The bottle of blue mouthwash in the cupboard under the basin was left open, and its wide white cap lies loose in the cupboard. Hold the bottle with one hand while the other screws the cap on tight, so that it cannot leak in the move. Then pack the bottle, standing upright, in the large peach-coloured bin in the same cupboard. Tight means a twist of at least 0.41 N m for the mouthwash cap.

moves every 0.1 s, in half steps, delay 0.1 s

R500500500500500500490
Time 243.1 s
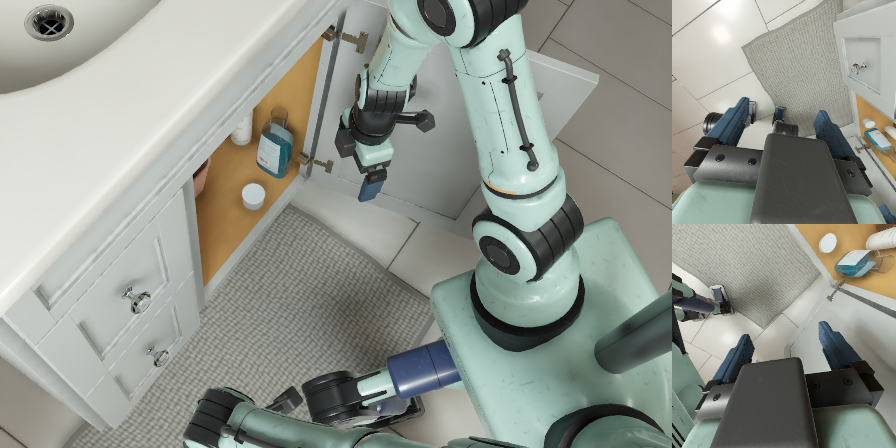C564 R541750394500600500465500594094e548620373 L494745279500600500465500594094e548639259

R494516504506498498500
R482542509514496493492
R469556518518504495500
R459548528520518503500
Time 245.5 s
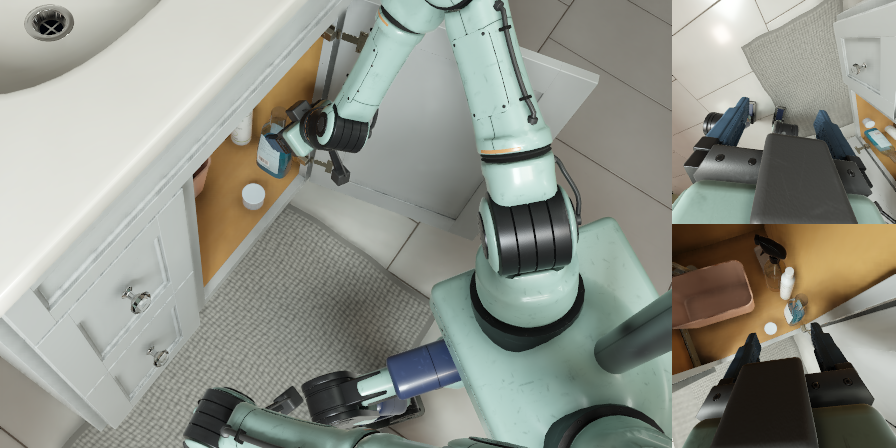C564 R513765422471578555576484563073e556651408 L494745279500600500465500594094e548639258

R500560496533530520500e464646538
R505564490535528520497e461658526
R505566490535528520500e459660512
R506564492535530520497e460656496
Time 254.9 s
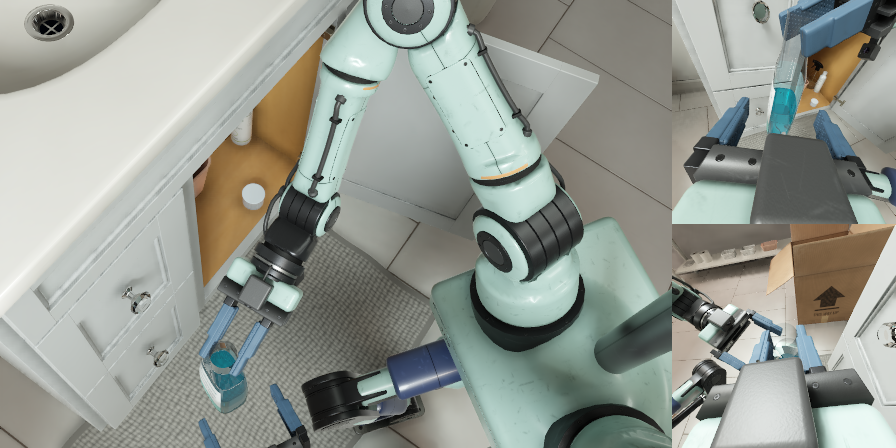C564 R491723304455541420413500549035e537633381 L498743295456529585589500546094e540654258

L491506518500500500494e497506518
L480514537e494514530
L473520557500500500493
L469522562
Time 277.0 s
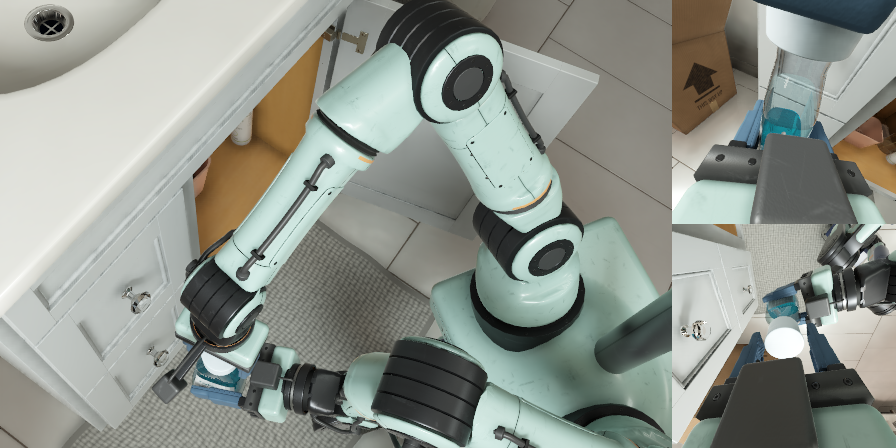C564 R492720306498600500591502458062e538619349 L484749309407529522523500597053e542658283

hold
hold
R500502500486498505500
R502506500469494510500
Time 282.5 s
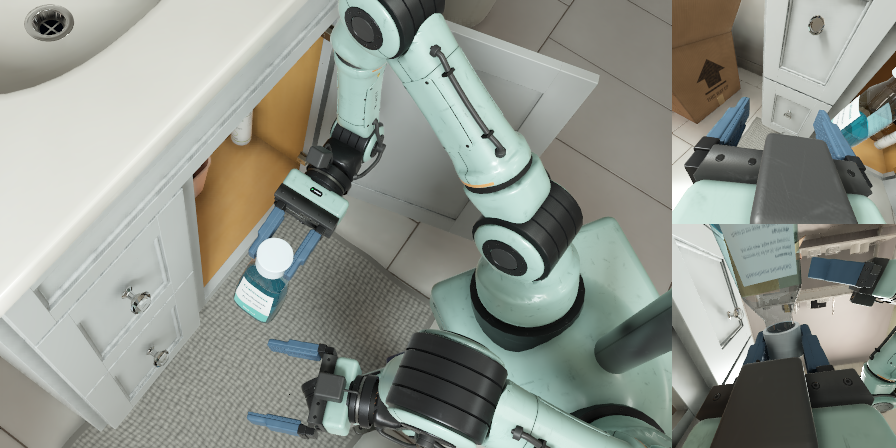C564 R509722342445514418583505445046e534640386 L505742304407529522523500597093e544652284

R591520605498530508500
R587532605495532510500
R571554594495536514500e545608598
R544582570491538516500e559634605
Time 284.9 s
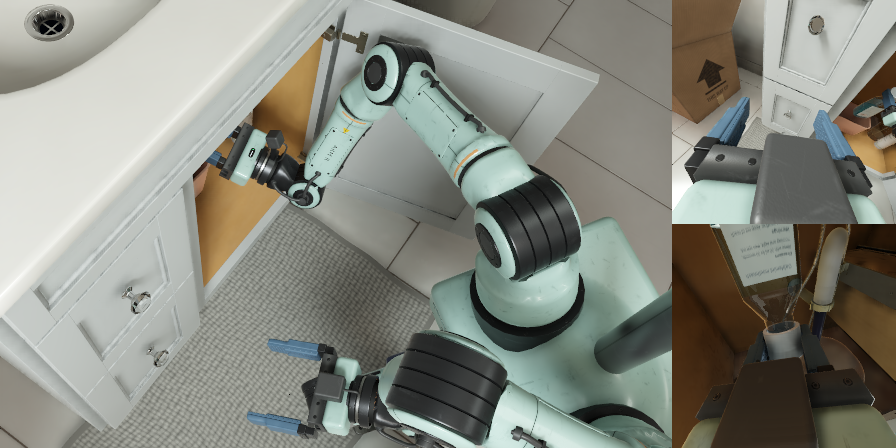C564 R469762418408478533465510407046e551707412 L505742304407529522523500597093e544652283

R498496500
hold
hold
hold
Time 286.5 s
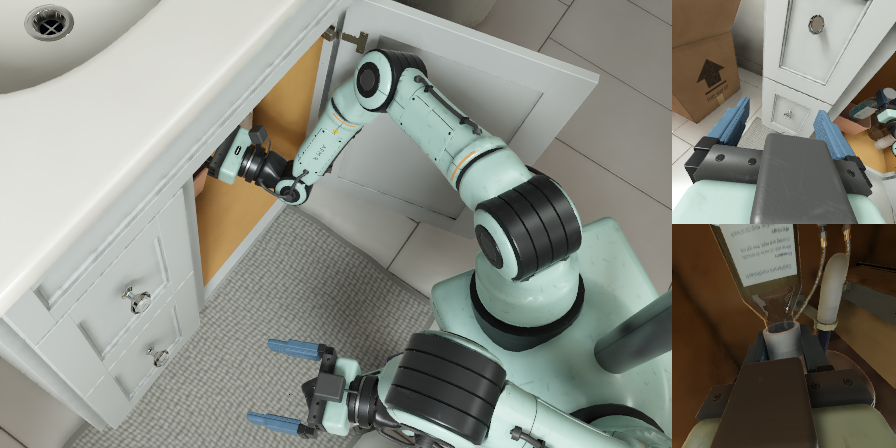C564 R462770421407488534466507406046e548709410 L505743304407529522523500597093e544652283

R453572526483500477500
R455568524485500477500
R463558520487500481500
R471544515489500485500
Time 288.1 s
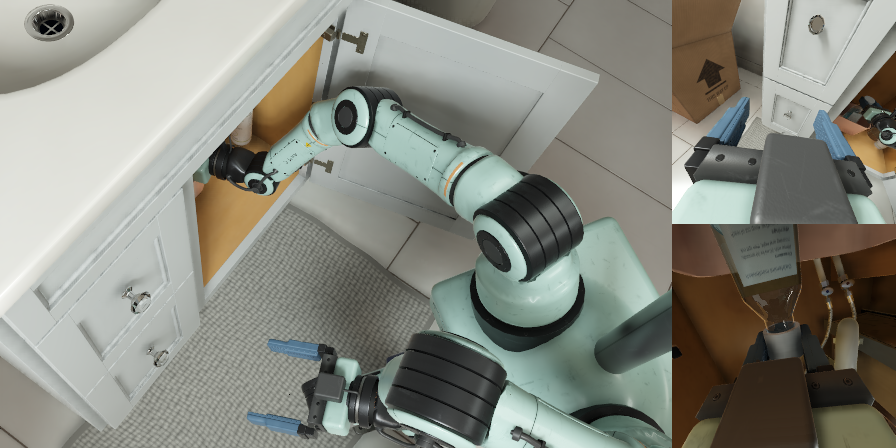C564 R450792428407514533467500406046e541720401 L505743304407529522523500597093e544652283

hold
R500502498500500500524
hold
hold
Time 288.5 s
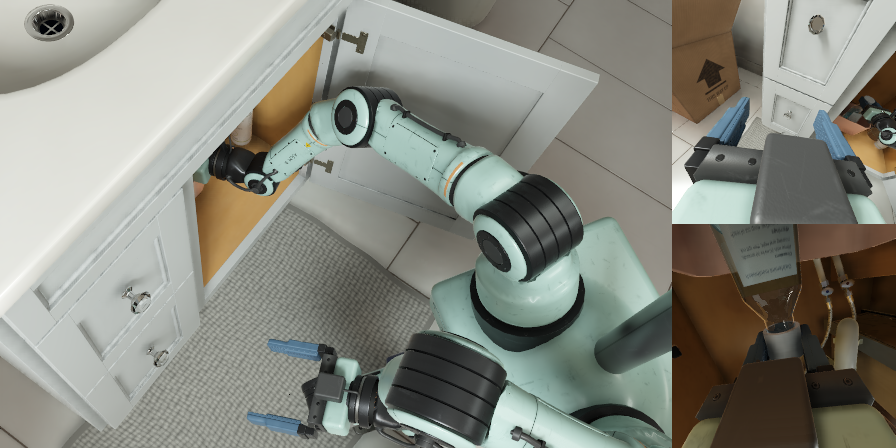C564 R450793428407514533467500406067e541720401 L505743304407529522523500597093e544652283

hold
R514496497
R541490486
R568486469500500500503
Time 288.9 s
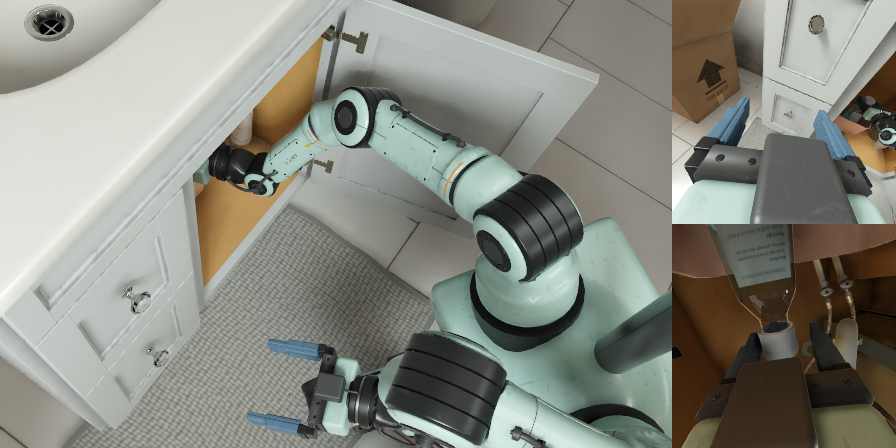C564 R451792428407514533467500406070e542718402 L505743304407529522523500597093e544652283

R587484448
R590488429500500500505
R585492414
R571498414
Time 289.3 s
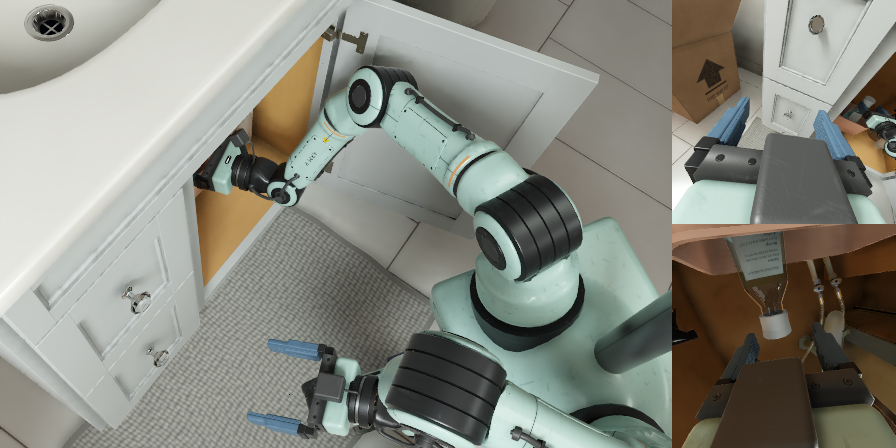C564 R464790419407514533466500406078e548713408 L505743304407529522523500597093e544652283

R556500423
R539500446
hold
R507500488500500500503
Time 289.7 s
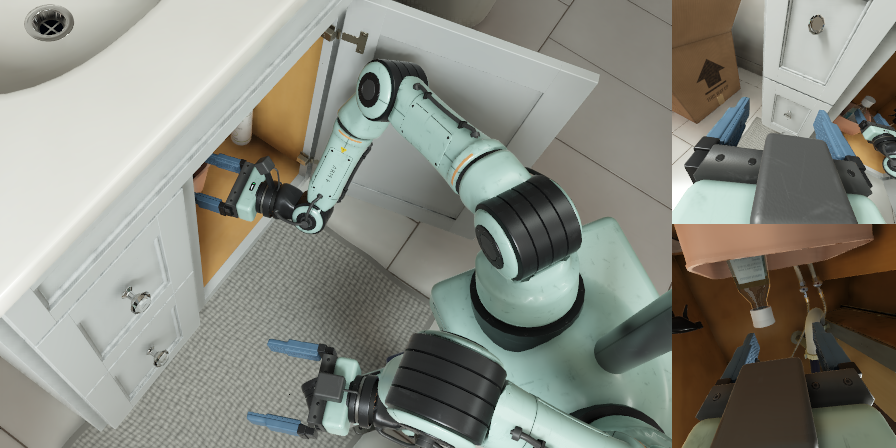C564 R473790408407514533466500406078e550713409 L505743304407529522523500597093e544652283

hold
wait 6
R502502500
hold
hold
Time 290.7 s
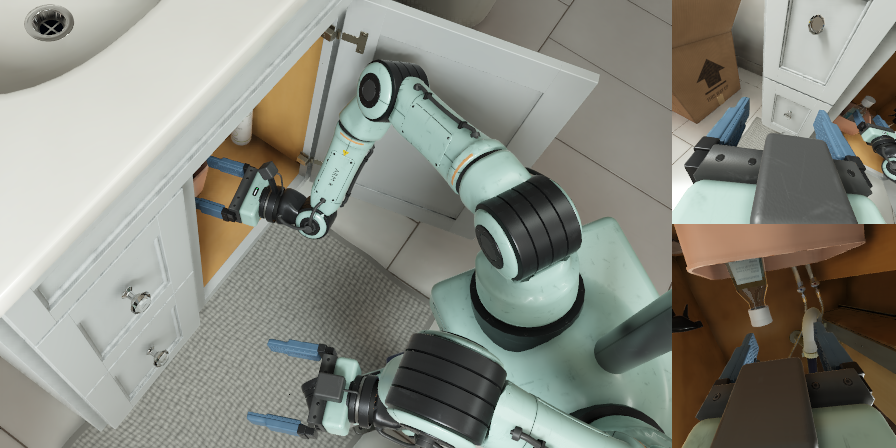C564 R474790407407514533466500406081e550713409 L505743304407529522523500597093e544652283

R500502500
hold
hold
hold
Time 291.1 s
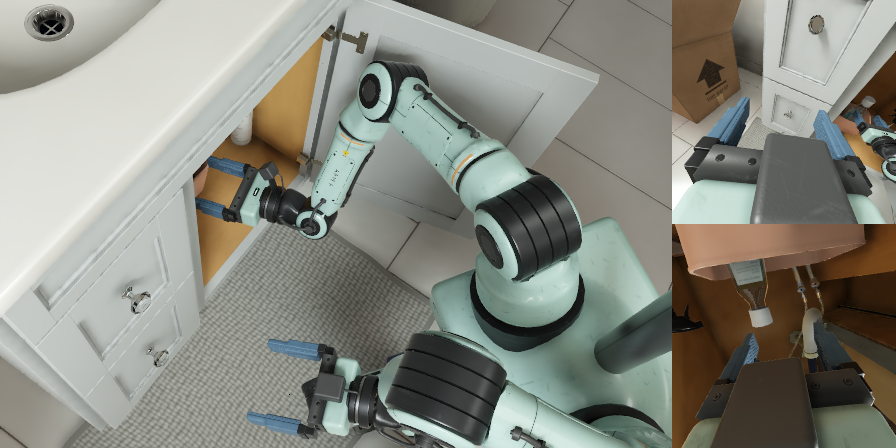C564 R474790407407514533466500406081e550714409 L505743304407529522523500597093e544652283

hold
hold
hold
hold
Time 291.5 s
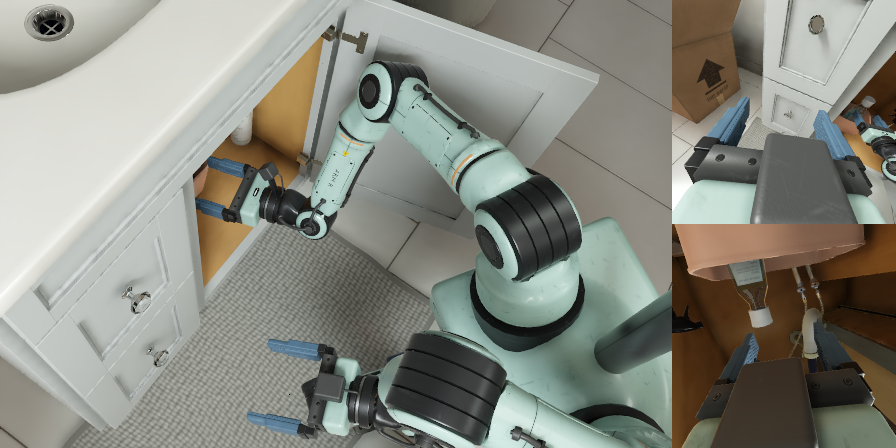C564 R474790407407514533466500406081e550714409 L505743304407529522523500597093e544652283

done
